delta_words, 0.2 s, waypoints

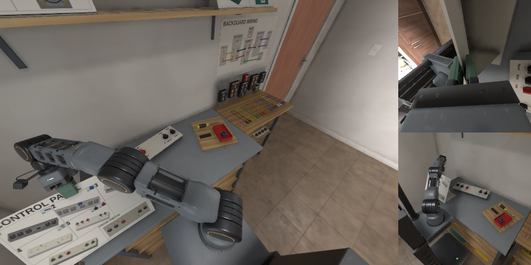R -472 502 193, 28 87 -41, -50 50 71, 10. Base. Camera 750, 0 71 71, 100 0 0

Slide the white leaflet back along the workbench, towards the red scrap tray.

R right 0 tipaway 0 close 10
